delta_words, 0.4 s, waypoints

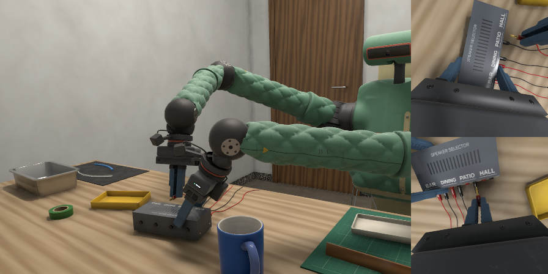R -92 277 821, -11 96 -24, -92 0 40, 8. L -55 292 710, -48 85 22, 42 0 91, 75. Camera 336, -1 16 99, 100 5 0

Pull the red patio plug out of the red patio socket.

R left 8 up 1 away 4 tipaway 1 cw 2 close 7 L left 1 down 5 near 1 ccw 1 tipright 1 close 20
